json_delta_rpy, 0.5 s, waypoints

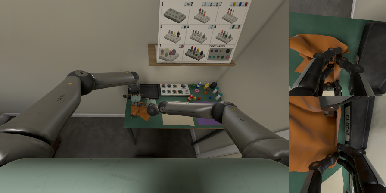R 588 -52 38, 66 -1 -75, 75 -1 66, 0, tips 0 -5 143, 23 5 146, 0 11 148, -23 4 145. L 592 67 39, 5 -2 -100, 100 -1 5, 0, tips 0 3 145, 23 2 145, 0 -14 149, -23 0 146. Base. Head 0 54. Camera 129 0 786, 58 0 -81, 0 -100 0

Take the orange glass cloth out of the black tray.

{"right": {"position": {"x": 6.0, "y": -1.4, "z": -3.0}, "thumb": {"thumb_x": 0.0, "thumb_y": 3.6, "thumb_z": -1.3}, "index": {"index_x": 0.0, "index_y": -1.3, "index_z": -0.5}, "middle": {"middle_x": 0.0, "middle_y": -7.4, "middle_z": -2.9}, "ring": {"ring_x": 0.0, "ring_y": -0.1, "ring_z": 0.0}}, "left": {"position": {"x": 7.2, "y": -1.2, "z": -1.7}, "rotation": {"roll": 0.3, "pitch": -0.2, "yaw": 0.0}, "thumb": {"thumb_x": 0.0, "thumb_y": -9.7, "thumb_z": -4.5}, "index": {"index_x": 0.0, "index_y": -0.1, "index_z": -0.1}, "middle": {"middle_x": 0.0, "middle_y": 10.8, "middle_z": -3.9}, "ring": {"ring_x": 0.0, "ring_y": 1.8, "ring_z": -0.7}}, "base": {"forward": 0.4, "left": 0.0, "turn_left": 0.0}}
